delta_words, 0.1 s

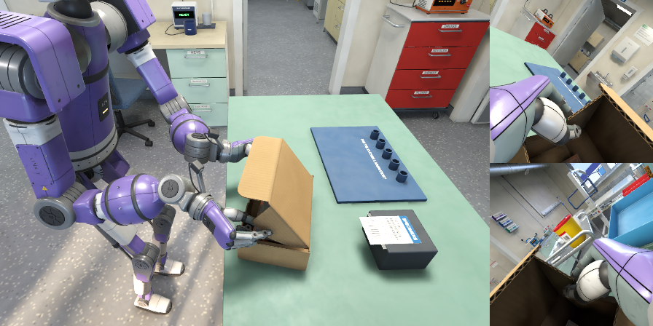R 43 510 376, 97 23 9, 9 0 -100, 0, tips 16 42 124, 16 56 125, 7 45 63, -10 43 56. L 90 509 593, 81 28 -52, -54 0 -84, 0, tips 16 -37 124, 16 -58 126, 7 -45 63, -10 -43 56. Base. Camera 626, 0 65 76, 100 0 0

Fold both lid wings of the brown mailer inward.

R right 1 down 2 tipaway 0t501513495i502487495m500500501r500500500 L down 1 near 1 tipaway 0 open 8t500507500i499492499m500500503r500502504 B500500500
